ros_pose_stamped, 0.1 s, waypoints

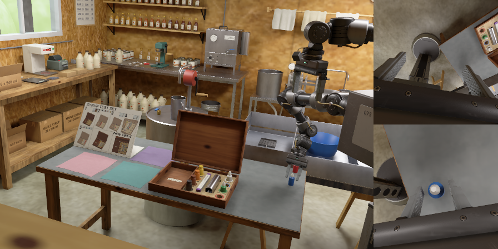R 50 -507 49, 47 34 -82, 58 -81 0, 49. L 452 -70 654, 0 0 -100, 0 -100 0, 110. Base. Camera 1311 874 924, -38 -87 -32, -92 38 6
right_pose: {position: {x: 0.0498, y: -0.5074, z: 0.0487}, orientation: {x: -0.908, y: -0.291, z: -0.288, w: 0.093}}
right_gripper: {position: 0.0491}
left_pose: {position: {x: 0.4519, y: -0.0697, z: 0.6535}, orientation: {x: -1.000, y: 0.001, z: 0.001, w: 0.002}}
left_gripper: {position: 0.1100}
base: {forward: 0.0000, left: 0.0000, turn_left: 0.000}

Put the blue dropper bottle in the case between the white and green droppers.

right_pose: {position: {x: 0.0500, y: -0.5071, z: 0.0422}, orientation: {x: -0.908, y: -0.291, z: -0.288, w: 0.092}}
left_pose: {position: {x: 0.4516, y: -0.0702, z: 0.6538}, orientation: {x: -1.000, y: 0.001, z: 0.001, w: 0.002}}
base: {forward: 0.0001, left: 0.0000, turn_left: -0.001}
